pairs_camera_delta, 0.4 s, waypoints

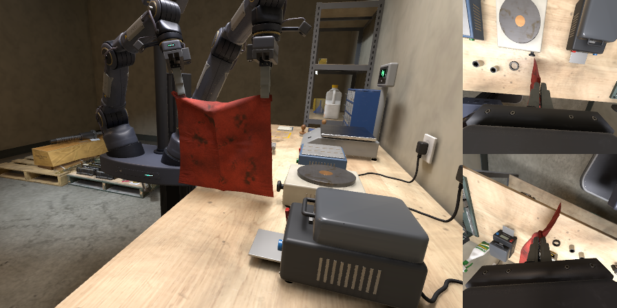R -139 -173 727, 21 98 0, -14 3 99, 2. L 84 -151 649, 0 98 21, -26 20 -94, 2. Camera 321, 3 -96 -27

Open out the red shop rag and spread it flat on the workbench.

R: position x=-4 y=-34 z=+14 rotation rx=+0.0 ry=-6.7 rz=+0.4 grip=-2 | L: position x=+16 y=-27 z=+18 rotation rx=-0.3 ry=+2.6 rz=+0.0 grip=-2
